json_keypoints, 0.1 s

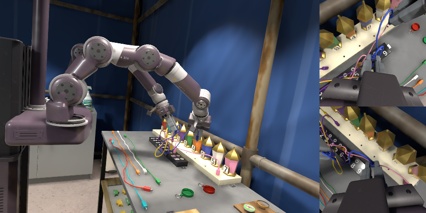R 625 -158 991, 35 45 -82, 78 -62 -1, 11. L 564 -32 993, 44 -38 -82, -71 -70 -6, 11. Base. Camera 81 -902 1223, 40 91 -12, 91 -39 12
{"right": {"points": [583.1, -211.6, 1089.6, 612.8, -148.1, 991.0, 637.3, -167.8, 990.7]}, "left": {"points": [511.5, 13.0, 1090.4, 553.1, -43.3, 991.7, 575.3, -21.3, 993.4]}, "base": [0.0, 0.0, 0.000]}

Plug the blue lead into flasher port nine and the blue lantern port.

{"right": {"points": [592.5, -197.8, 1062.9, 635.6, -129.0, 974.0, 651.3, -142.2, 973.7]}, "left": {"points": [513.1, -27.2, 1071.3, 566.1, -89.0, 982.6, 579.9, -74.1, 982.9]}, "base": [-0.1, 0.0, 0.000]}
